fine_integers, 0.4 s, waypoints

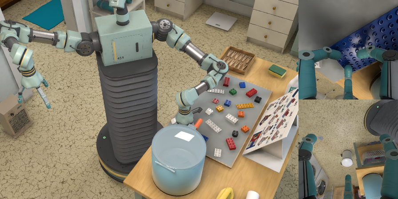R 321 -478 339, 0 0 -100, 0 100 0, 142, tips 0 -82 147, 71 41 147, -71 41 147. L 475 202 27, 6 4 -100, 79 61 7, 36, tips 0 28 131, 21 -12 130, -21 -13 130. Base. Camera 1474 -262 1426, -66 18 -73, 28 96 -1
32107,-47778,33885,-17,-31401,-61,14210,0,-8183,14668,7073,4073,14674,-7075,4073,14674,47487,20210,2733,13767,27856,971,3558,0,2794,13130,2137,-1221,12998,-2143,-1251,12990,0,0,0

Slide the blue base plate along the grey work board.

32113,-47792,33874,-17,-31399,-75,14210,0,-8180,14669,7073,4070,14675,-7073,4070,14675,47438,20203,1934,13755,27860,985,3969,0,2804,13291,2389,-1400,13270,-2395,-1432,13262,-5,0,-2
